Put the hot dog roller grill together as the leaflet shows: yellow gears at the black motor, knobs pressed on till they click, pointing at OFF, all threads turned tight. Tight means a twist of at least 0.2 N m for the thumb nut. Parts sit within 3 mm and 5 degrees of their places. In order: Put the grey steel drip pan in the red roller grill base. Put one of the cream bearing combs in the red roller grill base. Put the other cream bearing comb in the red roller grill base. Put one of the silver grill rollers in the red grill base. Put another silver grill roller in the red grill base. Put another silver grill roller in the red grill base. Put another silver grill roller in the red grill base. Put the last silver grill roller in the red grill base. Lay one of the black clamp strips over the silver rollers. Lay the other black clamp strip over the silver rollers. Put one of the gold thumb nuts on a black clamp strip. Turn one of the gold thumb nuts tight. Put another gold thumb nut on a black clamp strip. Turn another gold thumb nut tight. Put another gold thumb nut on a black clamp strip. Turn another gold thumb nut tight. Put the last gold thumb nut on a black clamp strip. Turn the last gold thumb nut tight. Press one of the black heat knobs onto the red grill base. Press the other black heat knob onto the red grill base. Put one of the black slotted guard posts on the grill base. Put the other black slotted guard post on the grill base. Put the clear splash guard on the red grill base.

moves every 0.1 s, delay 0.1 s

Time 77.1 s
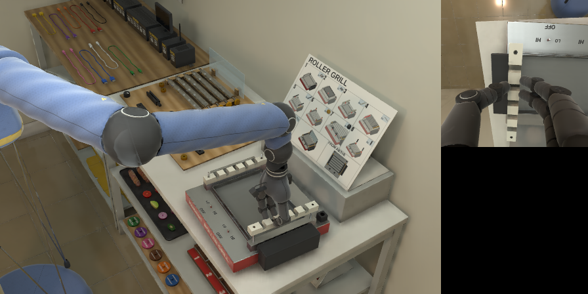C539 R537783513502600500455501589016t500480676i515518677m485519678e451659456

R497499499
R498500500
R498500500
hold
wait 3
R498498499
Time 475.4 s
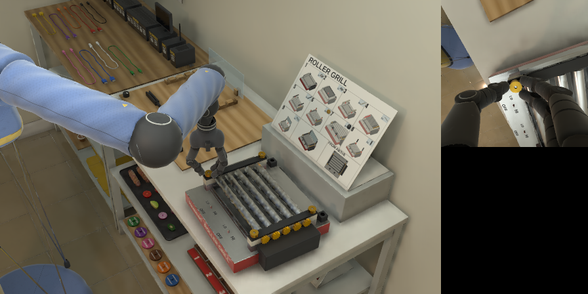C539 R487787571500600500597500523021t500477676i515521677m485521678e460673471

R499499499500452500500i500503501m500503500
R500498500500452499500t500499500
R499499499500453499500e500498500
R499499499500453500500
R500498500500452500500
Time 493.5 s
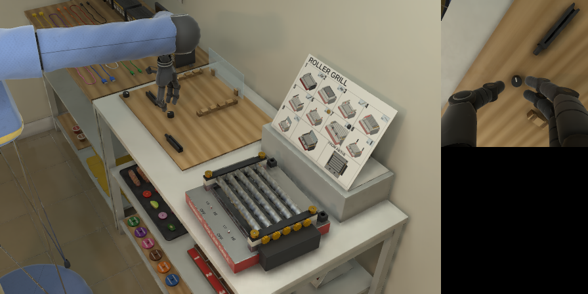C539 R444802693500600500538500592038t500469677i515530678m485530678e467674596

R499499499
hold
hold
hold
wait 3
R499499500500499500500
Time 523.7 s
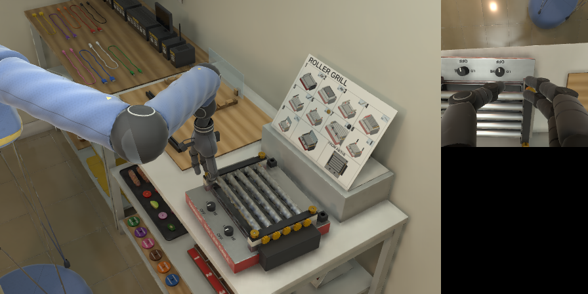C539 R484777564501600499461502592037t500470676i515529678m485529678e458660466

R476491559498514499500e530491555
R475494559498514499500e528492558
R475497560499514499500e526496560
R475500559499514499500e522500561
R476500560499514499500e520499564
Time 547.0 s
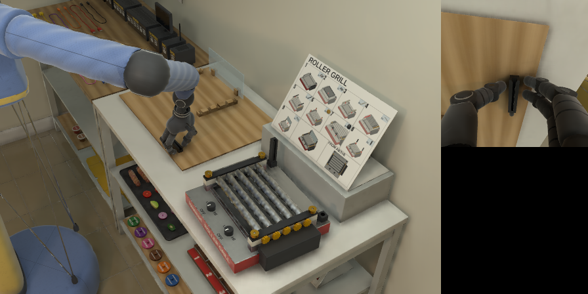C539 R457813636487597519418500443029t500474677i515526678m485525678e449668533

Rt500505500i500496500m500495500
Rt500505500i500496500m500495500
Rt500505500i500496500m500495500
Rt500505500i500496500m500495500
Rt500499500i500496500m500500499
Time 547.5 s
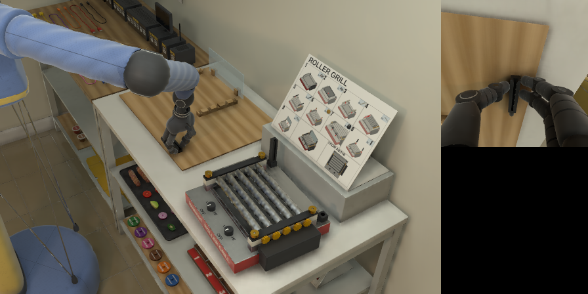C539 R457813636487597519418500443017t500480677i515521678m485519679e449668533

Rt500504498i500498499m500497498
Rt500512495i500493497m500491496
Rt500519492i500489495m500486495
R500489499t500519492i500487495m500485495e500494499
R502473498e498487493
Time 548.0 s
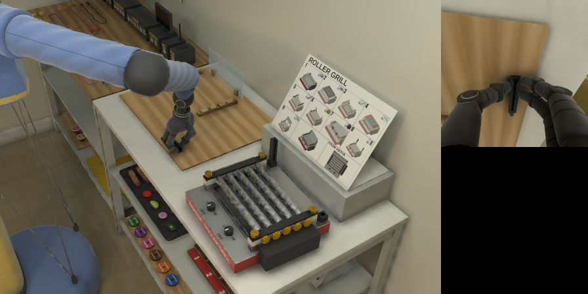C539 R457812636487597519418500443014t500482676i515519677m485519677e449667533

R509459492499501500500e493482484
R519453482
R529453474499500500500
R535458469498501500500e488481482
R539464466496501499500
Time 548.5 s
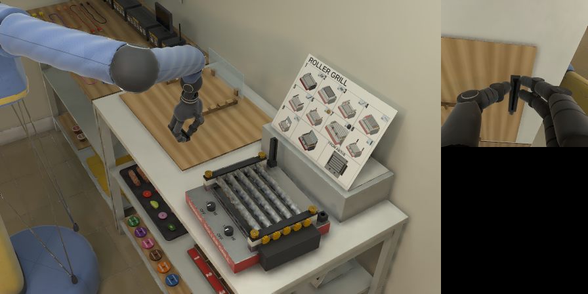C539 R470789626488598518417500445014t500482676i515519677m485518678e443657521

R541468465494501498500
R542471464493501497500
R543473464492501496500e499488500
R544475463491501495500e502484506
R544477463489501495500
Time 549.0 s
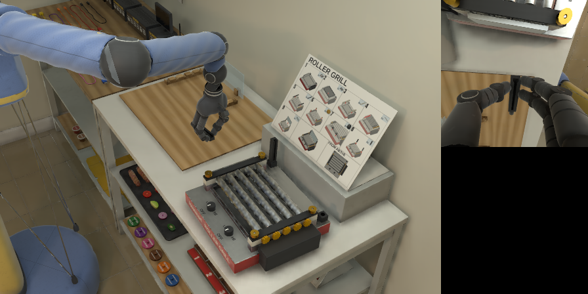C539 R493775606494600507416498446014t500482676i515519677m485518678e440649518

R544479462487501494500
R545480462486501493500
R545482462485501492500e511487521
R544485462484501491500
R545486462482501489500
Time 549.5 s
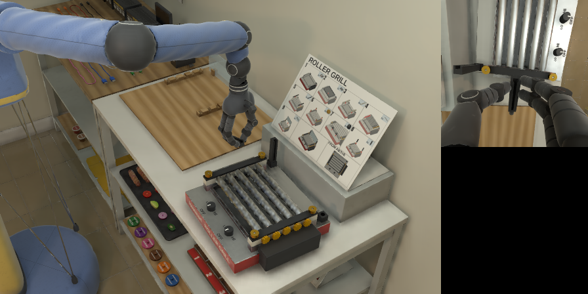C539 R519766585506598483414496449014t500482676i515519677m485518678e444643526

R544487462480501488500
R545489462479501488500e518494537
R545492461477501487500e519497541
R546493462476501486500e520504544
R545496462475500485500e522511549
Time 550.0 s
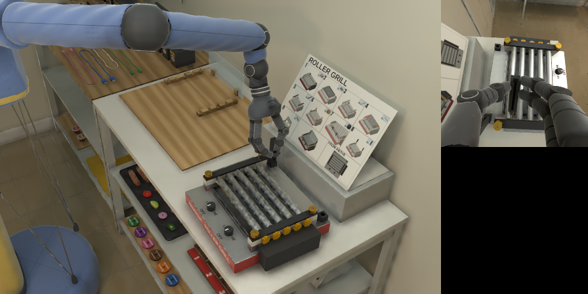C539 R544761563524582449412496452014t500482676i515519677m485518678e452640543

R545500462473500484500
R545504461472500483500
R540508465473500484500
R532512472477499486500
R526514477480499487500
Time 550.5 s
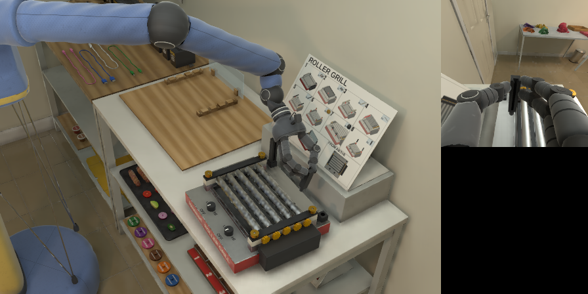C539 R568764543540543419411498454014t500482676i515519677m485518678e461655570

R520516481484499489500e506561537
R514521488488498493500e501562523
R506519492492499496500e498552513
R500509496
R498501500
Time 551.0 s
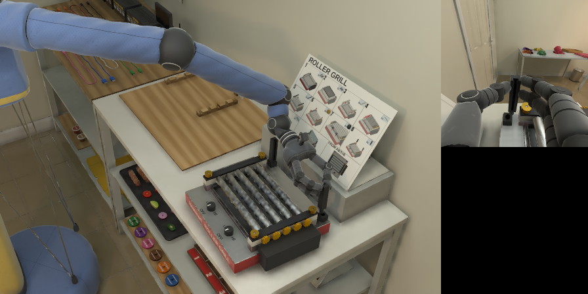C539 R576772536544523413411499454014t500482676i515519677m485518678e462678580

R497497501500499499500
R497498501500499499500
hold
hold
hold
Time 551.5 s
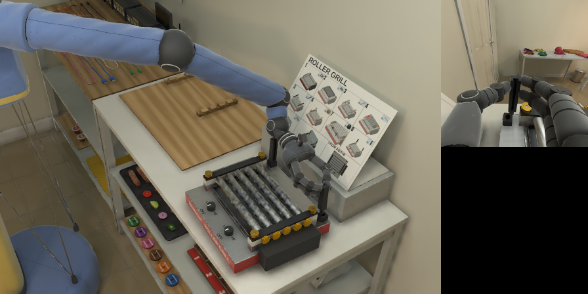C539 R576772536545523414412500453014t500482676i515519677m485518678e462677579

hold
R498497499
hold
hold
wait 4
R503501504500501502500e499519511
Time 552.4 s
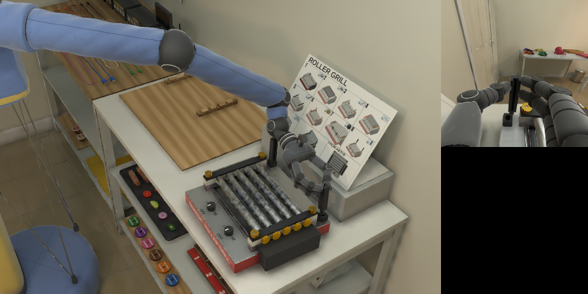C539 R576772536545523414412500453014t500482676i515519677m485518678e462677579

R507505506500501504500e498526513
R504506505500501503500e498526512
R500504501e498520506
R498503500e498517503
R497503499e498514503
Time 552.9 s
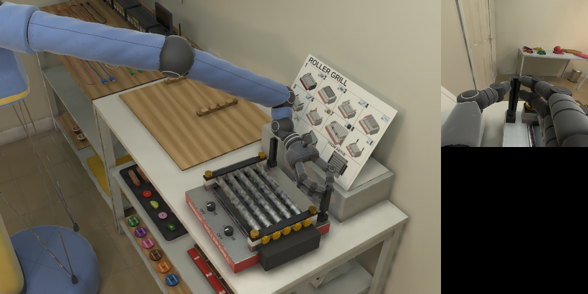C539 R579775538543524413411496455014t500482676i515519677m485518678e462685581

Re498512504
hold
hold
hold
hold
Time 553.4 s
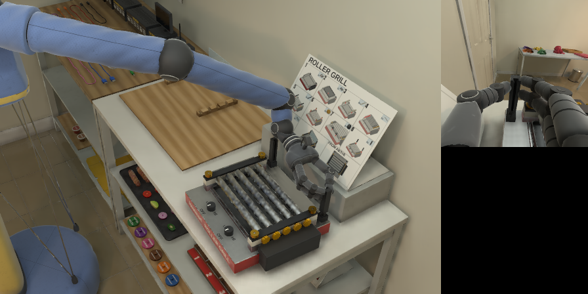C539 R579777538543524413411496454014t500482676i515519677m485518678e461686581

hold
hold
R497497501
hold
R497497500
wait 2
Rt500517493i500486495m500485494
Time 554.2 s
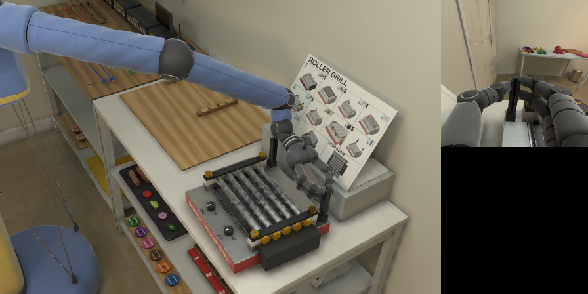C539 R578776538543524413411497454014t500482676i515519677m485518678e461685580

R498499500
R498503500
R497506501e497518504
R497506501e497519502
R497505499
hold
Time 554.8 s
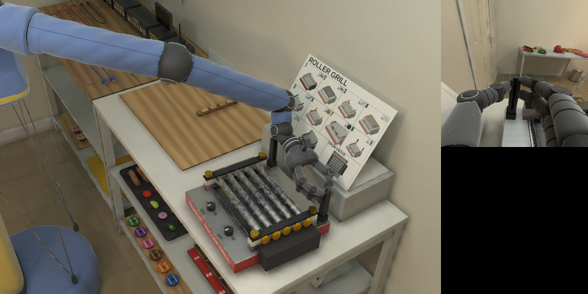C539 R578780538543525413411496455014t500482676i515519677m485518678e461689580

hold
Rt500513495i500489496m500489496
Rt500504499i500496499m500496499
Rt500499500i500501500m500501500
Rt500498500i500502500m500502500
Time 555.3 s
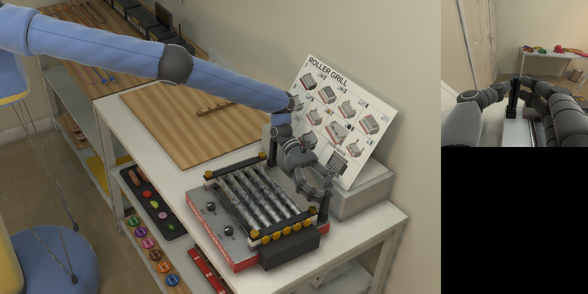C539 R578780538543524413411497454016t500481676i515520678m485519678e461689580

Rt500497500i500503500m500503500
Rt500496500i500504500m500504500
hold
Rt500497500i500501500m500503500
Rt500497500i500501500
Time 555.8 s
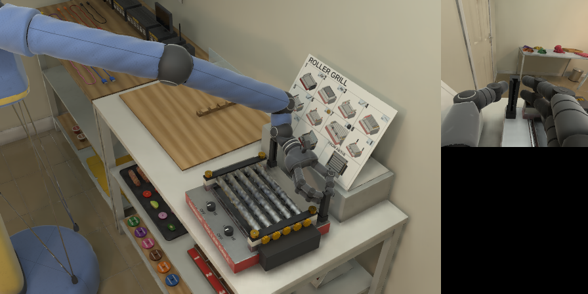C539 R578780538543524413411496454025t500476677i515524678m485523678e461689580

hold
R497495500m500501500
R498480500e500496495
R498464501501500501500
R496454505508500504500
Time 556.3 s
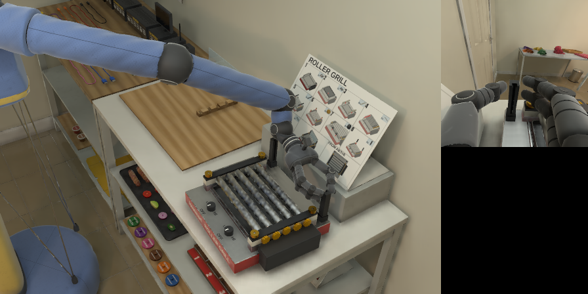C539 R579773538543525414411496454029t500474677i515525678m485525678e461684575

R492452511515500507500
R485457524520501510500
R479466539522501512500
R476476550521500511500e498466492
R475485554518500510500e499463506
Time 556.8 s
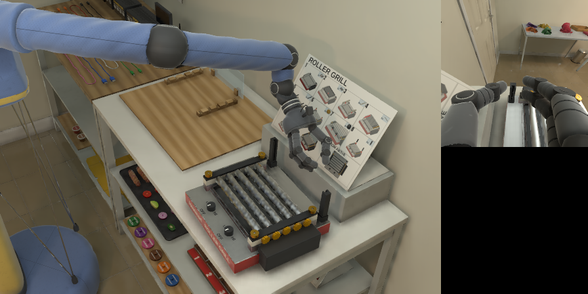C539 R570755553537559428412497452029t500474677i515525678m485525678e459659558

R474490558516500509500e502466516
R473493559514501508500e502475518
R473497559513501507500e503482520
R474499559512500507500e504489521
R475501560511500507500e504494522
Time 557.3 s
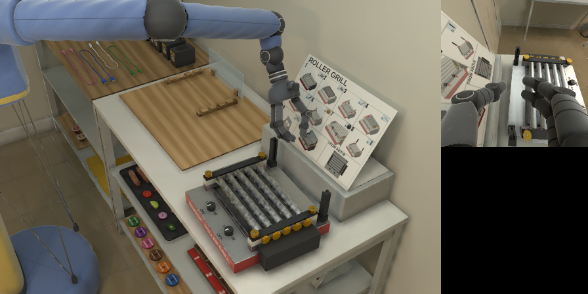C539 R556754584528579445413498451029t500474677i515525678m485525678e459643564

R475503560511500507500e505495525
R476504561510500506500e505497527
R477504562510500505500e505498528
R478505562509500505500e504500528
R478506561509500505500e504495534
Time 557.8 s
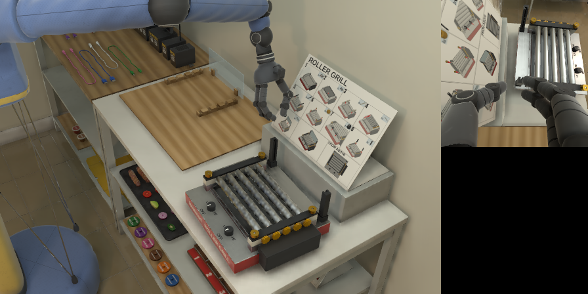C539 R544757617521589460413498450029t500474677i515525678m485525678e460639576

R479507562509499505500e504498535
R480506562508499505500e504505534
R479508561508500505500e504511532
R481508561508500504500
R482508561507499503500e502509535
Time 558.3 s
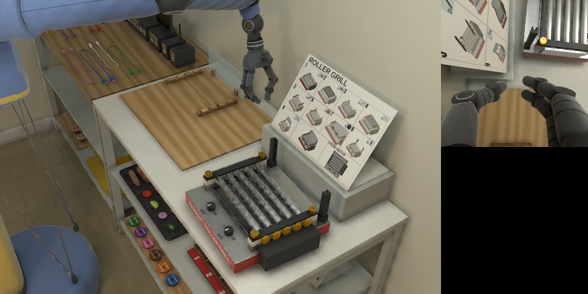C539 R534762650513595473414498450029t500474677i515525678m485525678e462640593

R482509561507499503500e500502541
R482508561507500503500e500507541
R483508561507500503500e500515539
R484509560506499503500e499519540
R485510560506499503500e497518541
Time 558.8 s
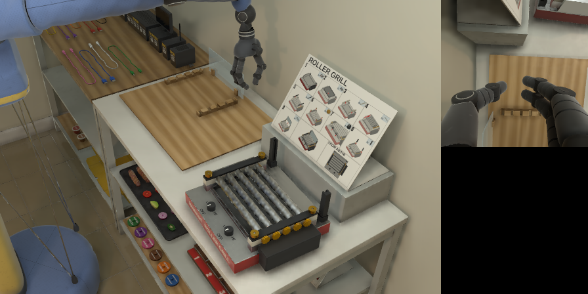C539 R525767683508598483414498448029t500474677i515525678m485525678e461643614

R486510561506499503500
R486510561506500503500
R486509561506500502500
R487510560506499502500
R488510559506499502500
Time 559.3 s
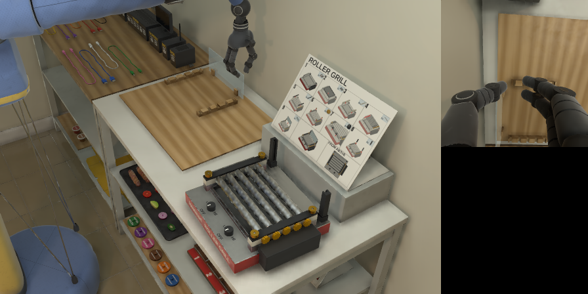C539 R519773717502600493415498447029t500474677i515525678m485525678e457652637

R489510555505500501500
R490507545504500501500
R492505532503500500500
R496502516502500500500
R498500504
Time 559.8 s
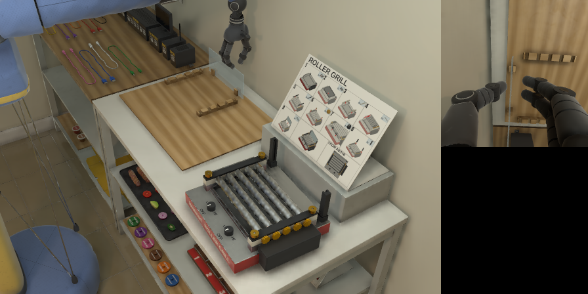C539 R515778738500600499415499447029t500474677i515525678m485525678e451659653

hold
hold
hold
hold
hold
